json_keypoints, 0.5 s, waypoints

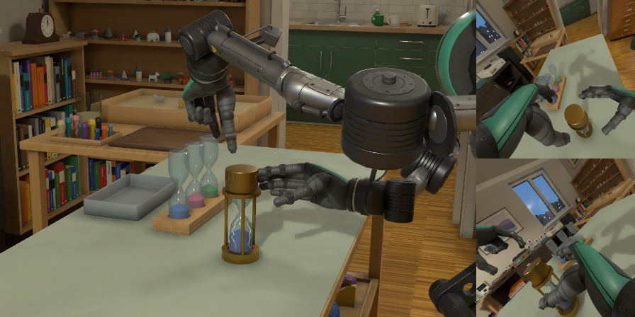R 449 -136 130, 97 20 -14, 23 -96 18, 95, tips 15 -9 124, 21 100 126, 4 102 125, -13 103 122, -28 102 103. L 531 -107 225, -19 -11 -97, -21 97 -7, 76, tips 15 -2 124, 24 -92 125, 6 -93 125, -10 -40 66, -21 -39 60. Base. Camera 522 1044 477, -1 -97 -24, -100 1 1
{"right": {"points": [333.0, -160.3, 146.9, 436.1, -80.9, 119.5, 462.2, -190.9, 139.7], "thumb": [14.9, -8.9, 123.8], "index": [20.9, 99.5, 126.2], "middle": [4.0, 102.4, 125.3], "ring": [-12.5, 102.7, 121.6], "little": [-28.1, 102.0, 103.4]}, "left": {"points": [553.8, -93.4, 342.2, 520.4, -60.3, 221.8, 540.9, -153.7, 228.6], "thumb": [15.2, -1.6, 124.2], "index": [23.8, -92.3, 125.4], "middle": [5.8, -92.6, 125.3], "ring": [-9.7, -40.5, 65.9], "little": [-21.3, -39.1, 59.8]}, "base": [0.0, 0.0, 0.000]}

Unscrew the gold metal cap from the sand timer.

{"right": {"points": [321.4, -111.6, 149.3, 442.6, -63.2, 123.0, 433.9, -178.0, 123.8], "thumb": [15.0, -9.0, 123.8], "index": [21.1, 102.8, 125.5], "little": [-28.1, 102.3, 103.2]}, "left": {"points": [564.2, -119.7, 338.8, 521.4, -75.2, 225.2, 533.1, -170.4, 224.0], "thumb": [15.3, -1.4, 124.2], "index": [23.7, -92.7, 125.2], "middle": [5.8, -92.7, 125.3], "ring": [-10.1, -40.5, 65.7], "little": [-21.5, -39.2, 59.7]}, "base": [0.2, 0.1, 0.000]}
